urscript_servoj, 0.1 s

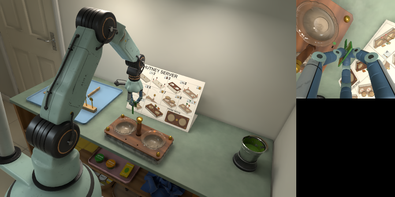R joints -2 28 102 0 44 4, 494 18 154, 0 0 -100, 100 -3 0, 0, tips 0 -9 146, 6 5 145, -5 5 145. Torso joints 308. Base. Camera -315 -467 831, 74 36 -56, 48 -87 7
servoj([-0.0334, 0.4962, 1.7802, 0.0015, 0.7723, 0.0625])
rq_move(255)
set_thumb([0.000, -0.009, 0.146])
set_index([0.006, 0.005, 0.145])
set_middle([-0.005, 0.005, 0.145])
set_torso([0.308])
set_base([0.000, 0.000, 0.0000])

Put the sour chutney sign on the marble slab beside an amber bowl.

servoj([0.0604, 0.4909, 1.8055, 0.0141, 0.7527, -0.0314])
set_thumb([0.000, 0.005, 0.139])
set_index([-0.007, -0.003, 0.136])
set_middle([0.008, -0.004, 0.135])
